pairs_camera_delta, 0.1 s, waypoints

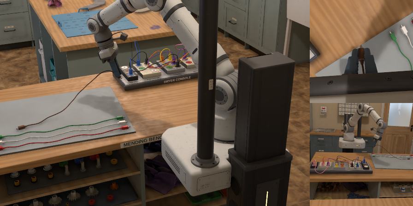R -155 -124 2028, 33 87 37, -18 44 -88, 11. Base. Camera 937, -2 -90 -44

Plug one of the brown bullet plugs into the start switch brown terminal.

position x=+15 y=-67 z=+71 rotation rx=+8.8 ry=+5.7 rz=+29.5 grip=-11
